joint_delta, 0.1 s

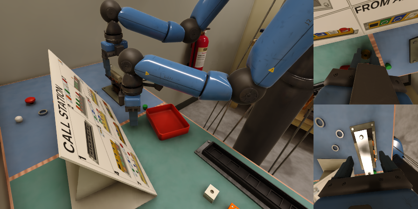R joints -15 28 80 0 -109 -117, 577 -79 125, 0 -1 -100, -74 -67 0, 77. L joints -12 9 92 0 -101 20, 480 128 30, 0 0 -100, 12 -99 0, 28. Torso joints 800. Base. Camera 404 579 440, -1 -80 -60, -100 -2 5

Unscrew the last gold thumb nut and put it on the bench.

R500491466501544500500 L500497480500526501472 B500500500
